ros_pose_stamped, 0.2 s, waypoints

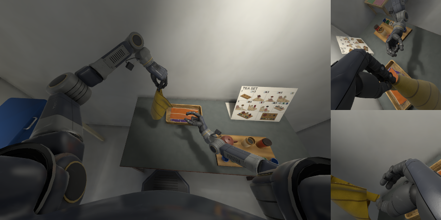R 467 -119 262, 32 95 0, 95 -32 0, 26, tips 15 26 124, 24 68 125, 6 68 125, -10 40 66, -21 39 59. L 544 58 434, 1 0 -100, 31 95 0, 0, tips 12 -43 124, 26 -47 125, 4 -52 126, -10 -43 56, -22 -41 51. Base. Head 3 56. Camera 103 3 870, 56 3 -83, 5 -100 0
right_pose: {position: {x: 0.4675, y: -0.1188, z: 0.2620}, orientation: {x: -0.577, y: -0.411, z: -0.574, w: 0.410}}
right_gripper: {position: 0.0264}
right_thumb: {thumb_x: 0.0150, thumb_y: 0.0263, thumb_z: 0.1244}
right_index: {index_x: 0.0237, index_y: 0.0675, index_z: 0.1253}
right_middle: {middle_x: 0.0065, middle_y: 0.0677, middle_z: 0.1252}
right_ring: {ring_x: -0.0100, ring_y: 0.0401, ring_z: 0.0661}
right_little: {little_x: -0.0213, little_y: 0.0388, little_z: 0.0593}
left_pose: {position: {x: 0.5441, y: 0.0581, z: 0.4336}, orientation: {x: 0.158, y: 0.987, z: 0.000, w: 0.003}}
left_gripper: {position: 0.0000}
left_thumb: {thumb_x: 0.0121, thumb_y: -0.0427, thumb_z: 0.1241}
left_index: {index_x: 0.0258, index_y: -0.0468, index_z: 0.1246}
left_middle: {middle_x: 0.0043, middle_y: -0.0521, middle_z: 0.1264}
left_ring: {ring_x: -0.0104, ring_y: -0.0427, ring_z: 0.0560}
left_little: {little_x: -0.0216, little_y: -0.0414, little_z: 0.0510}
base: {forward: 0.0000, left: 0.0000, turn_left: 0.000}
head: {pan: 0.050, tilt: 0.976}

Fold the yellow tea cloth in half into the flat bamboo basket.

right_pose: {position: {x: 0.4677, y: -0.1188, z: 0.2619}, orientation: {x: -0.577, y: -0.411, z: -0.574, w: 0.411}}
right_gripper: {position: 0.0267}
right_thumb: {thumb_x: 0.0151, thumb_y: 0.0259, thumb_z: 0.1243}
right_index: {index_x: 0.0238, index_y: 0.0682, index_z: 0.1253}
right_middle: {middle_x: 0.0061, middle_y: 0.0679, middle_z: 0.1247}
right_ring: {ring_x: -0.0100, ring_y: 0.0402, ring_z: 0.0660}
right_little: {little_x: -0.0211, little_y: 0.0388, little_z: 0.0593}
left_pose: {position: {x: 0.5436, y: 0.0547, z: 0.4341}, orientation: {x: 0.222, y: 0.975, z: 0.000, w: 0.003}}
left_thumb: {thumb_x: 0.0174, thumb_y: -0.0646, thumb_z: 0.1150}
left_index: {index_x: 0.0208, index_y: -0.0376, index_z: 0.1206}
left_middle: {middle_x: 0.0049, middle_y: -0.0400, middle_z: 0.1192}
left_ring: {ring_x: -0.0107, ring_y: -0.0431, ring_z: 0.0558}
left_little: {little_x: -0.0211, little_y: -0.0413, little_z: 0.0510}
